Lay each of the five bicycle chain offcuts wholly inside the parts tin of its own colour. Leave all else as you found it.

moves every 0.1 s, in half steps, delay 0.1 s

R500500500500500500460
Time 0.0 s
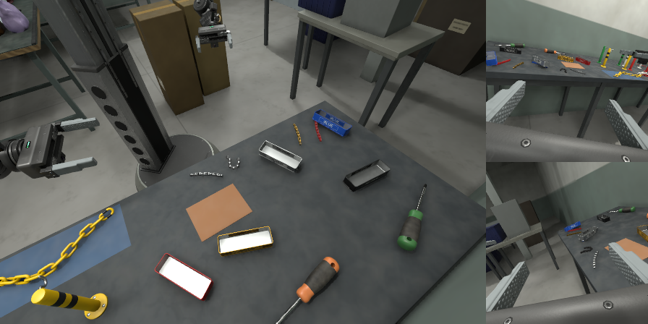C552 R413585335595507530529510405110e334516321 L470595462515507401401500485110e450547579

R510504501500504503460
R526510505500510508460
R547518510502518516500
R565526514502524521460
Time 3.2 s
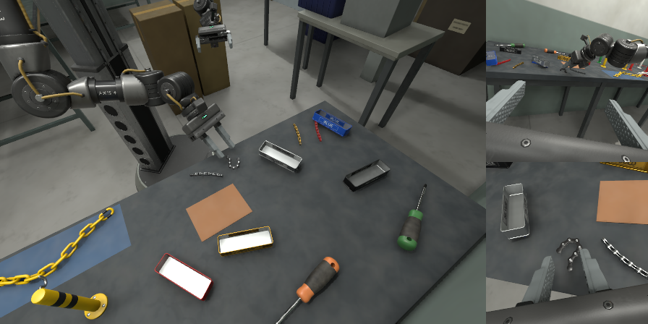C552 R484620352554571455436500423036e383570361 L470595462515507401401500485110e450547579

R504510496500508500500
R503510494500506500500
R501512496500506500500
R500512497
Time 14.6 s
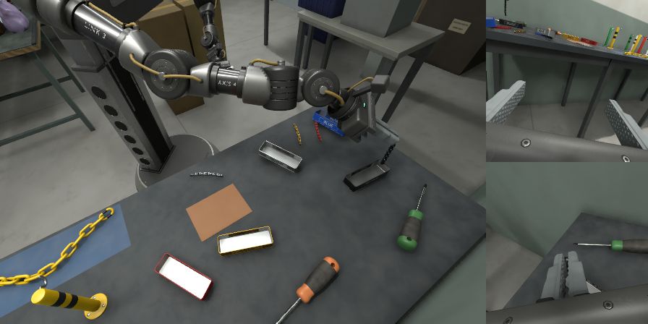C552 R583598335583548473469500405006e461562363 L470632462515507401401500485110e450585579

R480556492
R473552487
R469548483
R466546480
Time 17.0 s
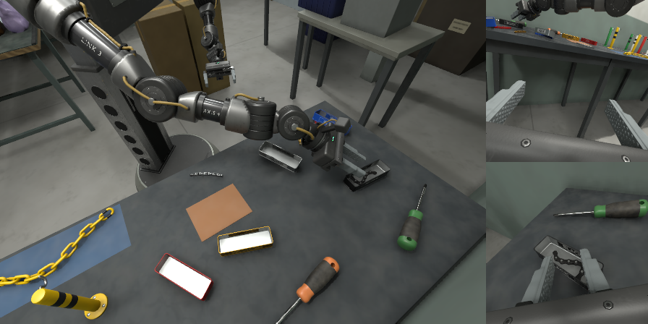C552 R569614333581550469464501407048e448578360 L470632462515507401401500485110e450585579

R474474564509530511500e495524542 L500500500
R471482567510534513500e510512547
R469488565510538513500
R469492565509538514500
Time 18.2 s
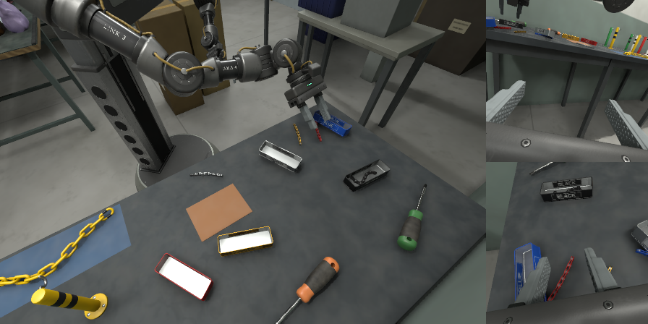C552 R552614371544569443420500440048e457577384 L470632462515507401401500485110e450585579

hold
hold
R508510486494500494500
R517520474487500490500
R517528474487500490500
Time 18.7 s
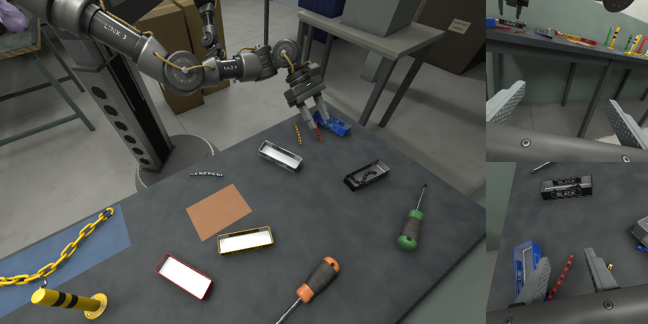C552 R553614370544568442420500440048e457577384 L470632462515507401401500485110e450585579

R511528486491500494500
R503530494496500496500
R500530500
R500530500
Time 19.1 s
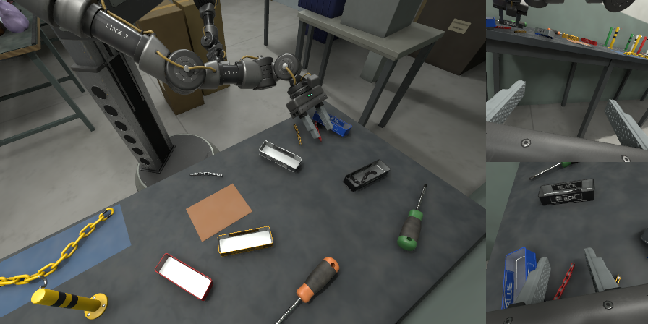C552 R555621367547562437420500440048e457577387 L470632462515507401401500485110e450585579

R500528500
R500518500
hold
R500500500
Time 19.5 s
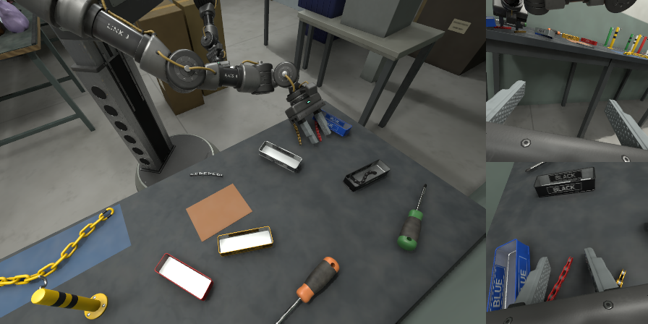C552 R555626367547562437420500440048e457578389 L470632462515507401401500485110e450585579

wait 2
R500500500500500500460
R500500500500500500460
R500500500500500500460
hold
R500500500500500500466
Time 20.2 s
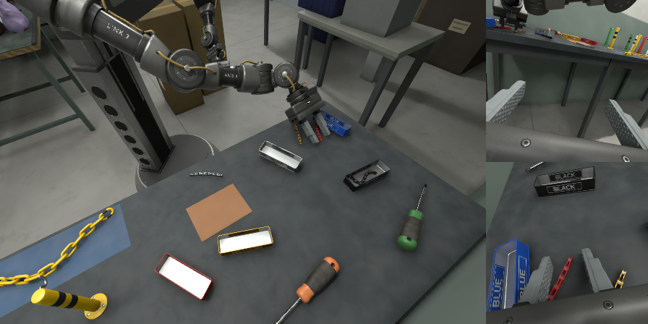C552 R555626367547562437420500440027e457578389 L470632462515507401401500485110e450585579

hold
hold
hold
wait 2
R499490501e501500504
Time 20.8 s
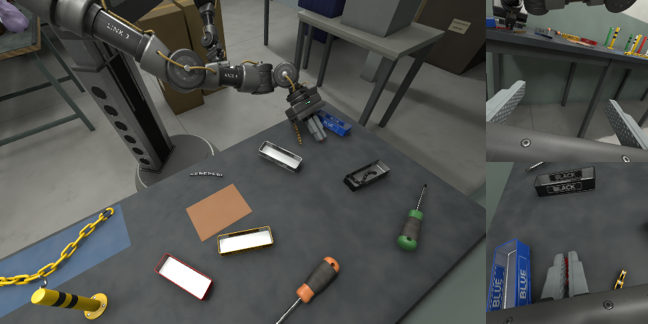C552 R555626367547562437420500440006e457578389 L470632462515507401401500485110e450585579

R499480504
R500464506
R499454504500498500500
R500450506500494500500
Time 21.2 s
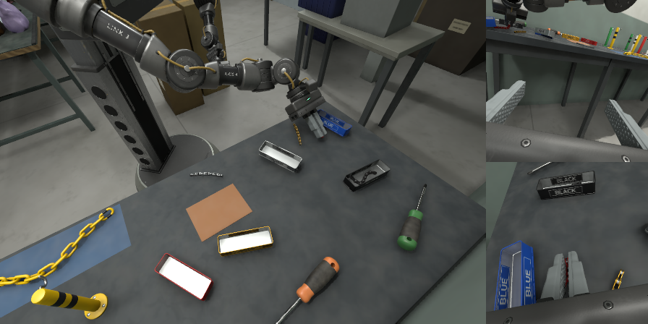C552 R555621368548562438420500439006e457577387 L470632462515507401401500485110e450585579

R500452506500490500500
R501450507500484500500
R501448507500480500500
R501450507500476500500
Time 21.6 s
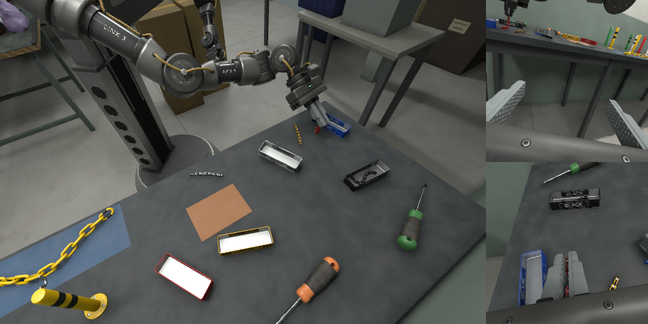C552 R555610369553562442426500433006e455578379 L470632462515507401401500485110e450585579

R501450507500476500500
R500450508500476500500
R501450510500476500500e484504465
R501460507500480500500e487504470
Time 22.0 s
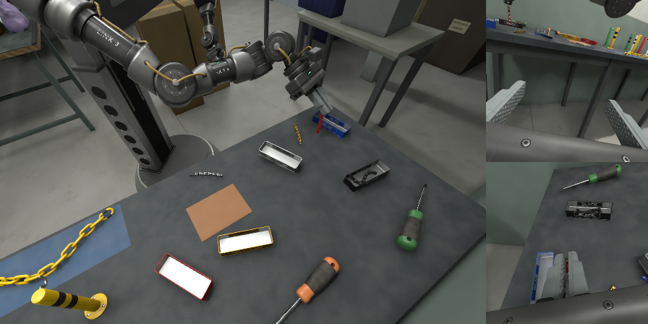C552 R555601371561562451437500423006e453579373 L470632462515507401401500485110e450585579

R500470506500486500500
R500486503
hold
hold
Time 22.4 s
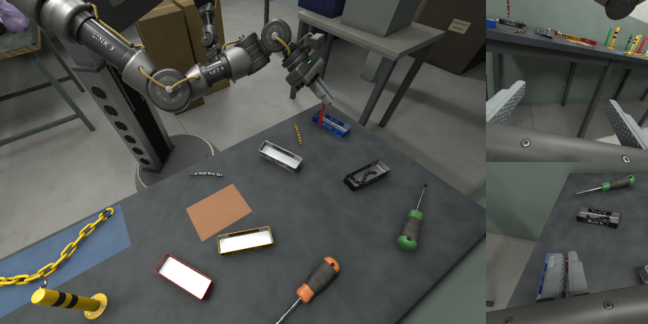C552 R556595372566562457445500416006e451579369 L470632462515507401401500485110e450585579

hold
hold
hold
hold
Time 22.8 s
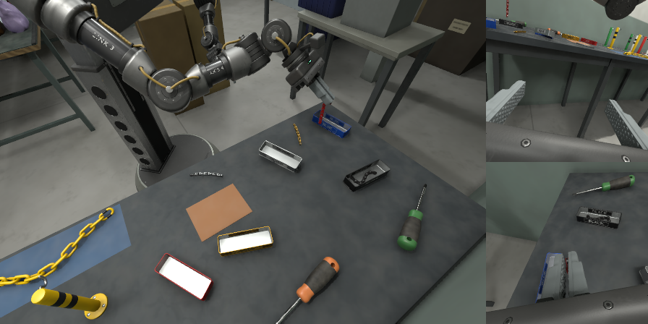C552 R556595372566562457445500416006e451579369 L470632462515507401401500485110e450585579

hold
R500498500
hold
hold
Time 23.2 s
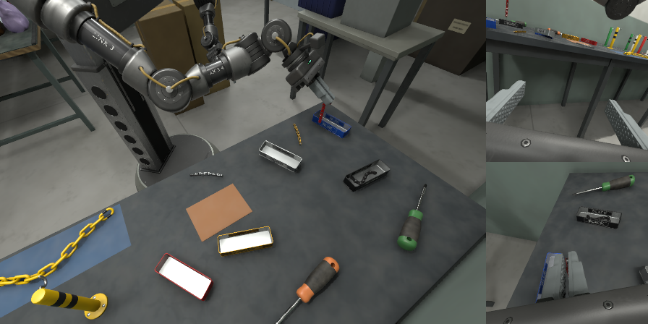C552 R556595372566562457445500416006e451579369 L470632462515507401401500485110e450585579

hold
hold
hold
hold
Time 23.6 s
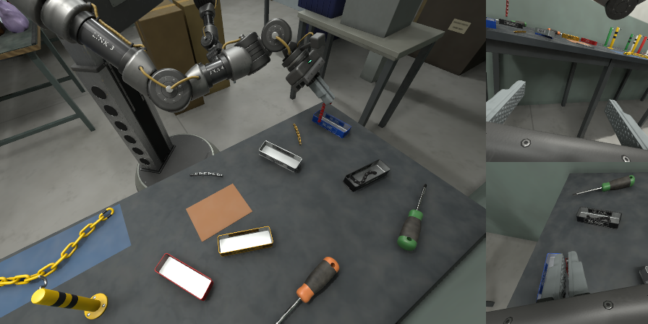C552 R556595372566562457445500416006e451579369 L470632462515507401401500485110e450585579

hold
hold
hold
hold
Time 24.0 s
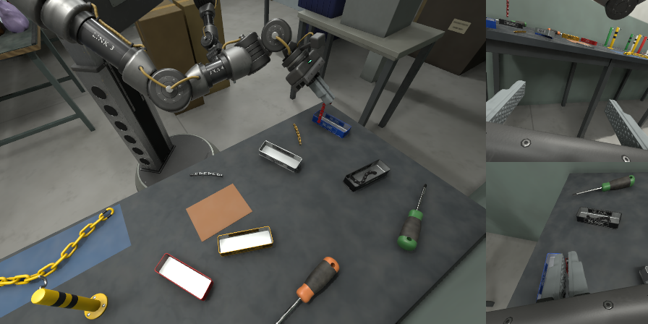C552 R556595372566562457445500416006e451579369 L470632462515507401401500485110e450585579

hold
hold
hold
hold
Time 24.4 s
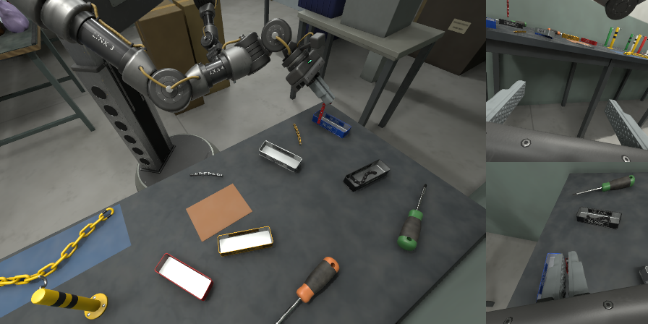C552 R556595372566562457445500416006e451579369 L470632462515507401401500485110e450585579

hold
hold
hold
hold
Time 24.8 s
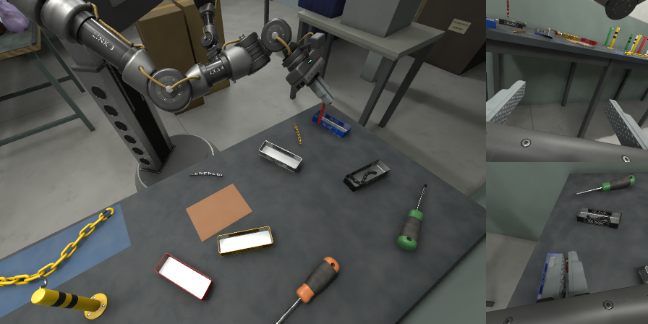C552 R556595372566562457445500416006e451579369 L470632462515507401401500485110e450585579

hold
R491500492
R481498479500504500500
R467496456500510500500
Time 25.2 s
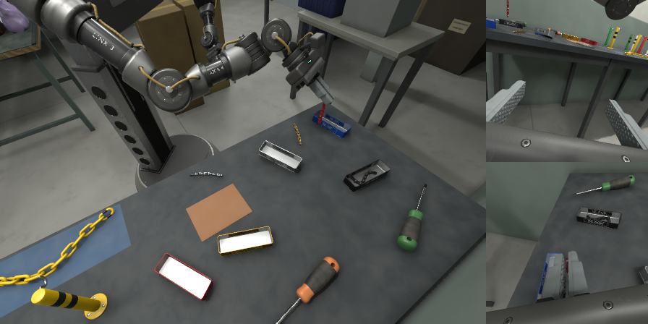C552 R555595371565562457445500417006e450580367 L470632462515507401401500485110e450585579

R453496437499514499500
R440494421499518499500
R431494413500520500500
R429492407500520500500
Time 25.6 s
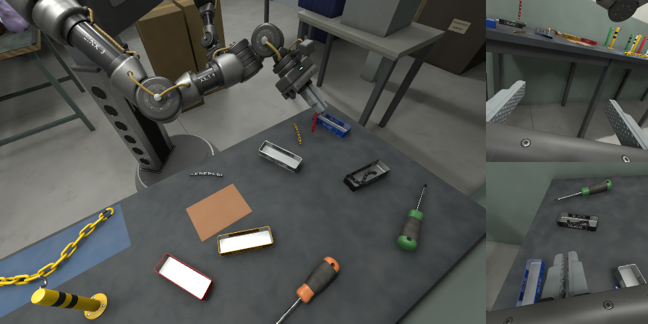C552 R545594358561561450437500423006e444578353 L470632462515507401401500485110e450585579

R426494404499522501500
R427494406497522500500
R427492406499522499500
R427494406500520500500
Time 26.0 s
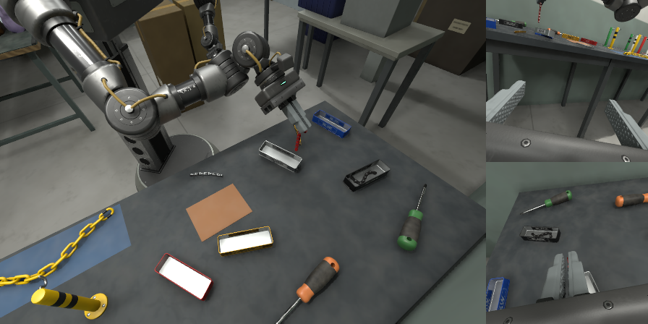C552 R530593339554560441426500433006e434574337 L470632462515507401401500485110e450585579

R427494406500522500500e453476442
R427494409497522500500
R429492407497522500500
R427494409499522501500
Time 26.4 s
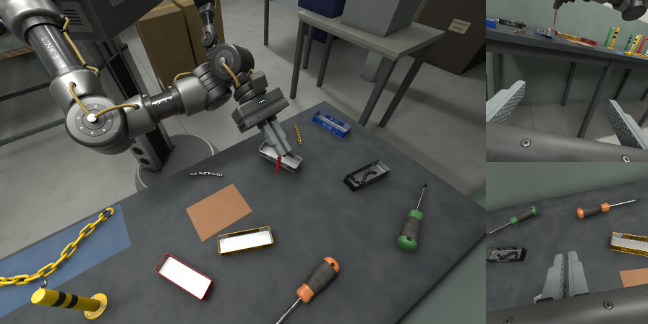C552 R517592323546560434418500443006e426571329 L470632462515507401401500485110e450585579

R426494407500522500500
R426494407499520499500
R427492409499520499500e447488471
R426492407497522500500
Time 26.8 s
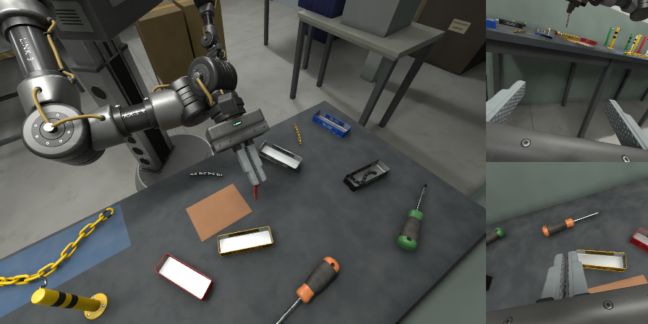C552 R500590302535559428410500457006e412568319 L470632462515507401401500485110e450585579

R427494409497522500500
R427494409497522500500
R429494410500522500500
R431500416500520500500
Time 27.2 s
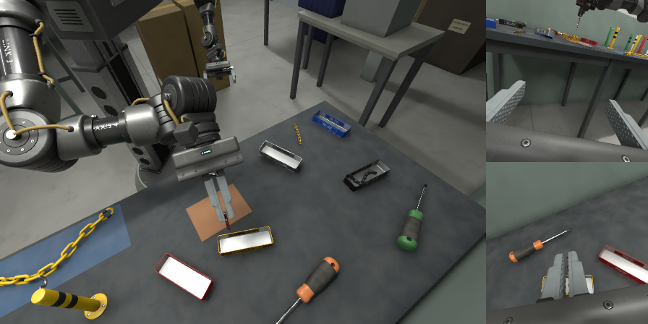C552 R486589283524559422404500471006e402568316 L470632462515507401401500485110e450585579

R436508423499518499500
R447522440497514500500
R460534455497512500500e473530516
R473548473499508501500
